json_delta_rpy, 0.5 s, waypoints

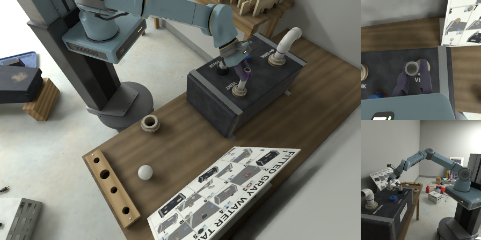R 756 -156 259, 68 -26 -69, -37 -93 0, 20. Camera 732 -648 729, -20 47 -86, 93 37 -1

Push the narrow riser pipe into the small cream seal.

{"arm": {"position": {"x": 0.0, "y": 0.0, "z": -10.0}, "rotation": {"roll": 0.5, "pitch": 2.1, "yaw": 0.1}, "grip": 0.44}}
